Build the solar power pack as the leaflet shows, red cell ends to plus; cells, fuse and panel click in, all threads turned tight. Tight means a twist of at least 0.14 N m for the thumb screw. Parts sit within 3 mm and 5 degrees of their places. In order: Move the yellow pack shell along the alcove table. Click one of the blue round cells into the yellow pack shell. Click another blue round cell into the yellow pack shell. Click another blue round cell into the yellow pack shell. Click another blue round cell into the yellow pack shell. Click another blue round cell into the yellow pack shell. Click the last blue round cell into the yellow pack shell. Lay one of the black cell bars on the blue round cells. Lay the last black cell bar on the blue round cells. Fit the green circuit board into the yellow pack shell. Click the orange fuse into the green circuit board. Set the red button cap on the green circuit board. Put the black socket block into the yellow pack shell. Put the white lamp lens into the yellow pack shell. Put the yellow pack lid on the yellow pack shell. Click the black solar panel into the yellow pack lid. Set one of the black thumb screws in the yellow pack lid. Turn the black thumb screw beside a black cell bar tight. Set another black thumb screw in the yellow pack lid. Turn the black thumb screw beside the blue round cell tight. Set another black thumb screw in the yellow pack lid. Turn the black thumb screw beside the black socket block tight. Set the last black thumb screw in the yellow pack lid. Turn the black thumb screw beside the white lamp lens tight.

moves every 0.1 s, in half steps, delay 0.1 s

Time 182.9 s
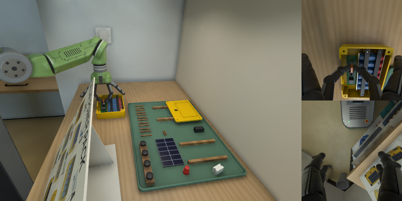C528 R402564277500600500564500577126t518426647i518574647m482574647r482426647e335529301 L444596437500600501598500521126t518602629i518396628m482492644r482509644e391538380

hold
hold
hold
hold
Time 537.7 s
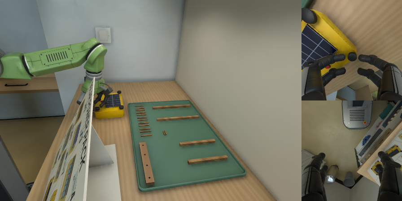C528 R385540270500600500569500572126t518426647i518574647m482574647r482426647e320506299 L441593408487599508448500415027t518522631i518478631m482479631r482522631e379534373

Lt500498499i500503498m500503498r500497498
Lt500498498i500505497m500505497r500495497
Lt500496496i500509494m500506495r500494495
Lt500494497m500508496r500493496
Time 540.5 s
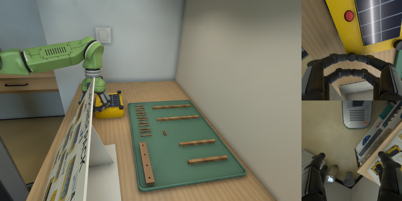C528 R385540270500600500569500572126t518426647i518574647m482574647r482426647e320506299 L444593402498599485598499480015t518515630i518484630m482494626r482507626e379530373

L486500511500614500500i501512494
L489500514500614502500i501512494
L491500514502604500500i501511494e504498502
L493500514500590500500i501511494e498500500
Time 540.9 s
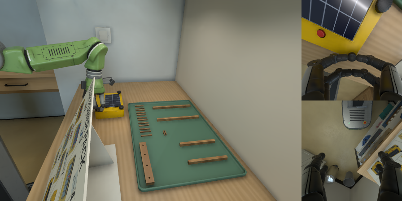C528 R385540270500600500569500572126t518426647i518574647m482574647r482426647e320506299 L441593404487599492552500415015t518516630i518484630m482494626r482507626e381528374

L496500512500570500500i501511494
L498500508500550500500i501511494
L498500506500530500500i501511494
Li501511494
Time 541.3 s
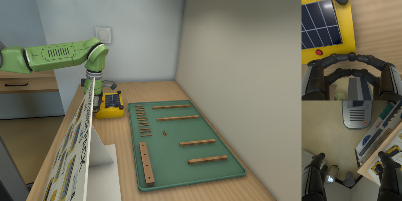C528 R385540270500600500569500572126t518426647i518574647m482574647r482426647e320506299 L441593406485599500501500400015t518516630i518485630m482494626r482507626e381528374

Li501511494
L498500502500500500500i501511494
Li501511494
Li501511494
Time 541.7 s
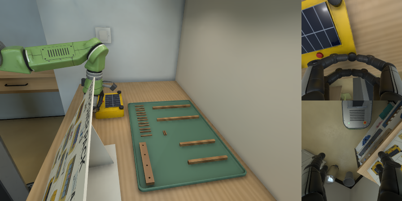C528 R385540270500600500569500572126t518426647i518574647m482574647r482426647e320506299 L441593406485599501495500400015t518516630i518485630m482494626r482507626e381528374

Lt500496499i501506498m500501500r500499500
Lt500499500i500501500m500501500r500499500
Lt500501500i500499500m500499500r500501500
Lt500502500i500498500m500498500r500502500
Lt500502500i500498500m500497500r500503500
Lt500503500i500497500m500497500r500503500
Lt500506500i500495500m500490502r500510502
Li500497500m500490503r500510503
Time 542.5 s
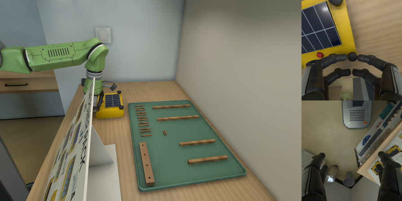C528 R385540270500600500569500572126t518426647i518574647m482574647r482426647e320506299 L441593407485599501495500400021t518519631i518482631m482491626r482510626e381528374

Lt500501500i500498500m500491503r500509503
Lm500494502r500505502
hold
Lm500498501r500502501
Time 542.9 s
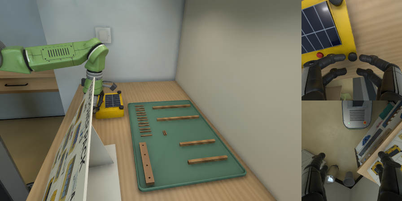C528 R385540270500600500569500572126t518426647i518574647m482574647r482426647e320506299 L441593407485599501495500400027t518523631i518479631m482481630r482520630e381528374

L500498496500476500500
L500500490500432500500
L503500486500398500500
L505498484500388500500
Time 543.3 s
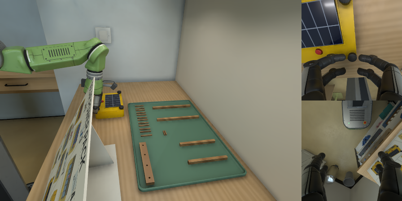C528 R385540270500600500569500572126t518426647i518574647m482574647r482426647e320506299 L441593405485599497517500402027t518522631i518479631m482479630r482521630e381528374

L509498486500386500500
L510500488500386500500
L512500493500386500500
L514498495500388500500
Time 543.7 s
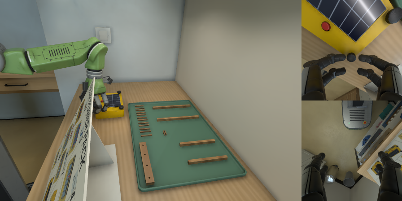C528 R385540270500600500569500572126t518426647i518574647m482574647r482426647e320506299 L443593402492599487584500446027t518522631i518479631m482479630r482521630e381530374

L514498499500388500500
L514498501500386498500
L514498505500386498500
L512500508500386500500
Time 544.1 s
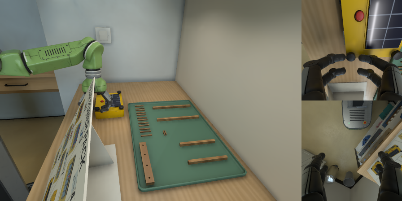C528 R385540270500600500569500572126t518426647i518574647m482574647r482426647e320506299 L447593402504599485597500526027t518522631i518479631m482479630r482521630e378532372

L510500510500386500500
L507500512500386500500
L505498514498386498500
L503498516500386498500
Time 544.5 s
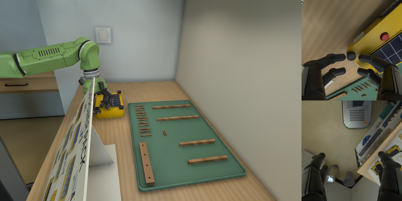C528 R385540270500600500569500572126t518426647i518574647m482574647r482426647e320506299 L450593404514599493546500589027t518522631i518479631m482479630r482521630e374533370

L499498518500386500500
L495500518500386500500
L491500516500386500500
L489500514500388500500
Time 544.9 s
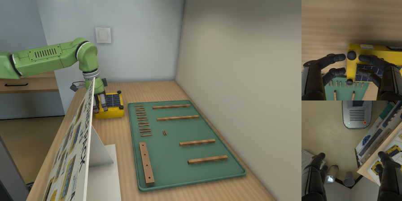C528 R385540270500600500569500572126t518426647i518574647m482574647r482426647e320506299 L450593408515599506465500594027t518522631i518479631m482479630r482521630e372533369

L488498511500388500500
L486498509500386498500
L482500505500386500500
L480500501498386500500
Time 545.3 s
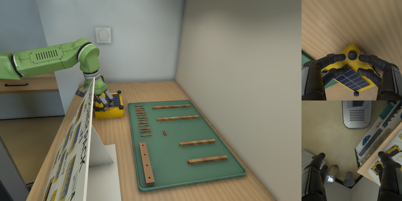C528 R385540270500600500569500572126t518426647i518574647m482574647r482426647e320506299 L448593411506599515407500538027t518522631i518479631m482479630r482521630e373534370

L482500499500388500500
L482498495500386500500
L486498493500396500500
L488498494500412500500
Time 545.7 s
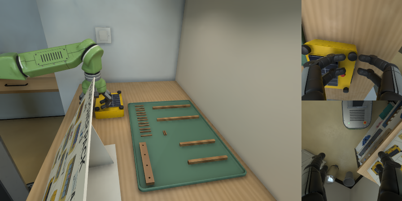C528 R385540270500600500569500572126t518426647i518574647m482574647r482426647e320506299 L443593410494599514410500457027t518522631i518479631m482479630r482521630e376534372

L490500494500434500500
L494500496500454500500
L496500496500474500500
hold
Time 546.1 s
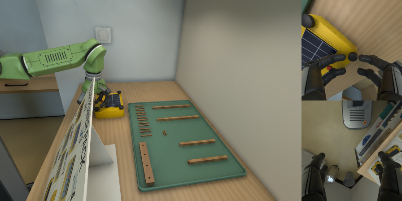C528 R385540270500600500569500572126t518426647i518574647m482574647r482426647e320506299 L442593409487599509443501418027t518522631i518479631m482479630r482521630e379534373

L498498500498498500500
hold
hold
L496498500
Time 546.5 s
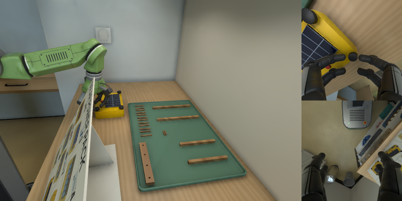C528 R385540270500600500569500572126t518426647i518574647m482574647r482426647e320506299 L442593409487599508447500415027t518522631i518479631m482479630r482521630e379534373

L494498500
hold
L496500500
hold
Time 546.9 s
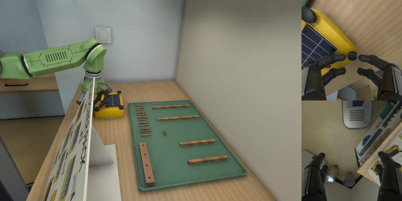C528 R385540270500600500569500572126t518426647i518574647m482574647r482426647e320506299 L441593409487599508447500415027t518522631i518479631m482479630r482521630e379534373

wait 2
Lt501494500i500506500m500505500r500495500
Lt501489500i500511500m500511500r500489500
L498498500t500498499i500503499m500503499r500497499
Lt500498498i500505497m500505497r500495497
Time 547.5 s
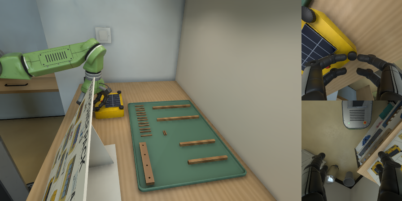C528 R385540270500600500569500572126t518426647i518574647m482574647r482426647e320506299 L441593409487599508447500415018t519517631i518483631m482483631r482517631e379534373

Lt500495495i500509493m500506495r500494495
Lr500493496
L502498502500524500500t500492497i500511495m500507497r500493497
L506498508500568500500m500505499r500495499
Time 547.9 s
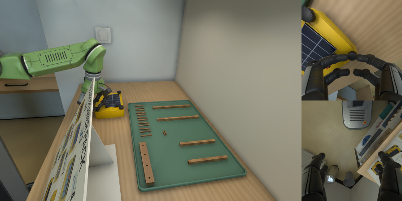C528 R385540270500600500569500572126t518426647i518574647m482574647r482426647e320506299 L441593409487599508447500415016t519516629i518484629m482490626r482510626e379534373

L510498510500602498500t500492497i500512495
L514498509500612498500
L514498505500612500500
L516498501502612500500
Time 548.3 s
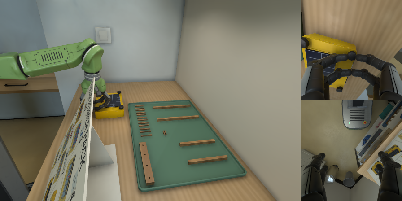C528 R385540270500600500569500572126t518426647i518574647m482574647r482426647e320506299 L443593411494599514407500463015t519515630i518484630m482493626r482507626e376534372

L514498497500612498500
L512498495500614498500
L510500490500612500500
L508500488500612500500
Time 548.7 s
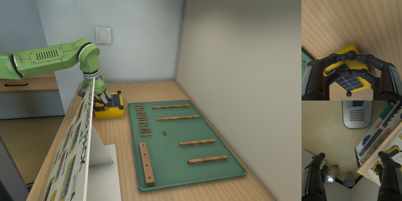C528 R385540270500600500569500572126t518426647i518574647m482574647r482426647e320506299 L447593411507599514410500543015t519515630i518484631m482493626r482507626e373533370

L507500486500612500500
L503500484500612500500
L499500484500612498500
L497498484500614498500
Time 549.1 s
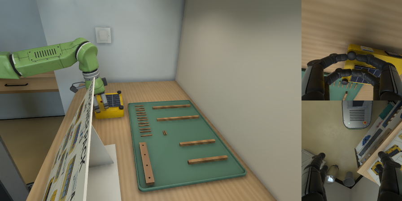C528 R385540270500600500569500572126t518426647i518574647m482574647r482426647e320506299 L450593408514599506460500592015t519515630i518484631m482493626r482507626e372533369

L493498484500614500500
L491500486500614500500
L487500487500612500500
L484498489500612500500
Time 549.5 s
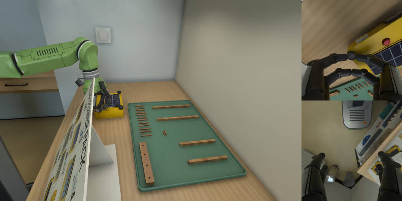C528 R385540270500600500569500572126t518426647i518574647m482574647r482426647e320506299 L449593404514599492550500586015t519515630i518484631m482493626r482507626e374532370

L484498493500614500500
L482500497500614500500
L482500499500614500500
L482498503500612500500
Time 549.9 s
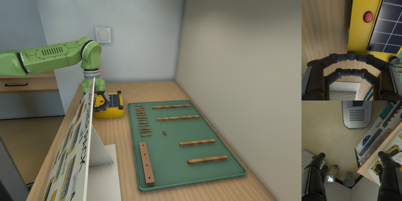C528 R385540270500600500569500572126t518426647i518574647m482574647r482426647e320506299 L446593401504599485598499522015t519515630i518484631m482493626r482507626e377531371

L484498507500612500500
L486500511500614500500
L487500513502614500500
L489498516502612500500
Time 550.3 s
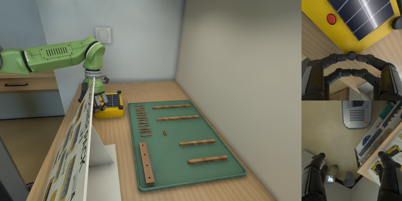C528 R385540270500600500569500572126t518426647i518574647m482574647r482426647e320506299 L442593402492599487582499443015t519515630i518484631m482493626r482507626e380530373

L493498516500604502500e506496502
L497500516500592502500t500493497i500513493e504498502
L499500514500572500500
L502498510500550500500
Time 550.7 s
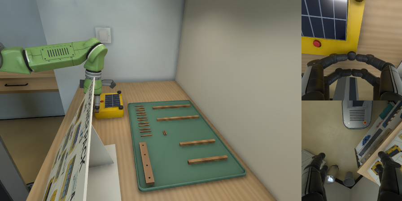C528 R385540270500600500569500572126t518426647i518574647m482574647r482426647e320506299 L440593405485599495528500404015t519515630i518484631m482493626r482507626e380528373

L502498506502530500500
L502500504502514500500
hold
hold
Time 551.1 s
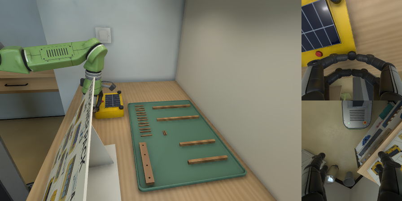C528 R385540270500600500569500572126t518426647i518574647m482574647r482426647e320506299 L440593406484599501495500400015t519516631i518484631m482493626r482507626e380528373

Lt500494498i500510495
Lt500498499i500504498m500501500r500499500
Lt500501500i500499500m500499500r500501500
Lt500501500
Lt500502500i500498500m500498500r500502500
Lt500502500i500498500m500497500r500503500
Lt500505500i500494500m500492501r500508501
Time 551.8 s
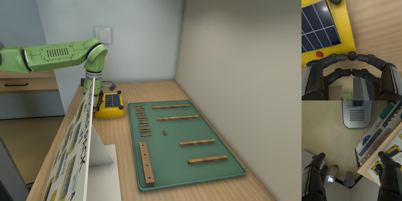C528 R385540270500600500569500572126t518426647i518574647m482574647r482426647e320506299 L440593407485599501495500400019t519518631i518483631m482492626r482508626e380528373

Lt500505500i500495500m500490503r500510503
Lt500502499i500498499m500490503r500510503
Lm500493503r500507503
Li500501500
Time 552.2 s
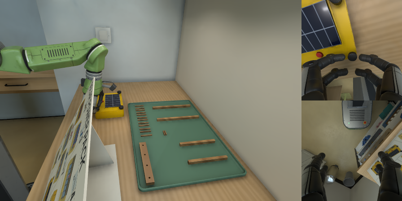C528 R385540270500600500569500572126t518426647i518574647m482574647r482426647e320506299 L440593407484599501495500400029t519523631i518478631m482483629r482517629e380528373

hold
L498498498500492500500
L498498492500454500500
L500500488500412500500
